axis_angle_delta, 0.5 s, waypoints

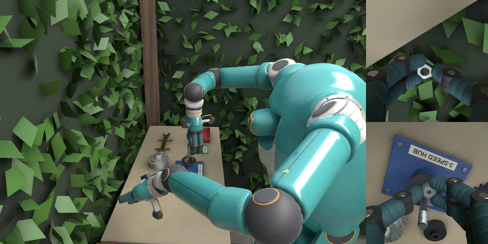R 379 -142 101, -1 0 -100, -40 92 0, 7, tips 0 -13 145, 12 11 146, -12 11 146. L 569 164 94, 66 -44 -61, 67 71 22, 6, tips 0 13 145, 12 -9 147, -12 -12 146. Base. Camera 355 895 652, 6 -92 -39, -100 -6 -1

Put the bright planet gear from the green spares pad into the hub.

right position: 0.3 0.0 -1.0; rotation: -0.56 -0.77 0.31 0.1; gripper: 0.0; thumb: 0.0 0.6 -0.2; index: 0.0 -0.3 -0.1; middle: 0.0 -0.5 -0.2
left position: -0.1 0.0 0.0; gripper: 0.0; thumb: 0.0 -0.9 -0.4; index: 0.0 0.7 -0.3; middle: 0.0 0.7 -0.3
base: 0.0 0.0 0.0
